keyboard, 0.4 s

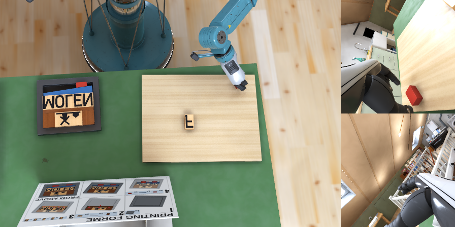R -329 962 545, 43 -1 -90, -90 -1 -43, 96, tips 15 -12 123, 21 106 124, 4 106 125. L 317 1429 561, 36 91 18, -50 2 86, 34, tips 15 -13 124, 15 -80 125, 6 -43 74. Base. Camera 1492, 6 96 29, 100 -6 0

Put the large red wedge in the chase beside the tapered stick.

L> d3 f6 w2 i1 q1 x2 thumb 0 -2 -1 index 0 3 0
